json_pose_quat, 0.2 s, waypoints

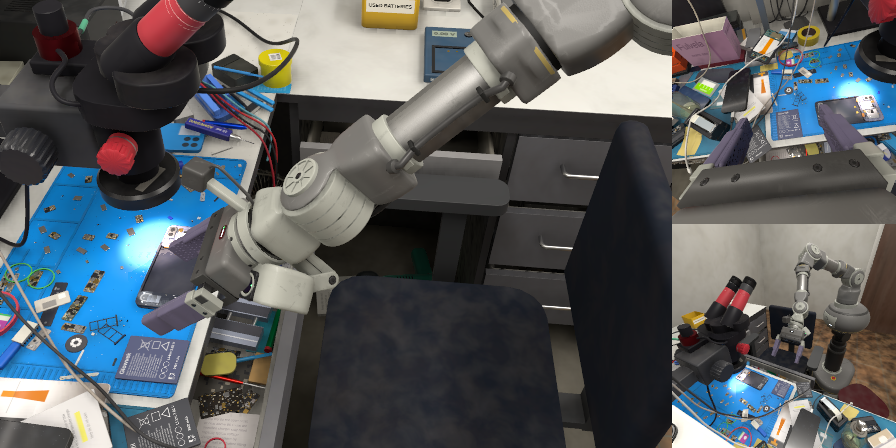R 642 355 155, 54 55 -64, 71 -70 0, 94. Camera 159 519 727, 55 -45 -71, -63 -78 0
{"arm": {"position": [0.642, 0.355, 0.155], "rotation": [0.163, -0.835, -0.349, -0.392], "gripper": 0.094}}

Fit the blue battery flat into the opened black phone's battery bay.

{"arm": {"position": [0.643, 0.355, 0.126], "rotation": [0.163, -0.835, -0.351, -0.392]}}
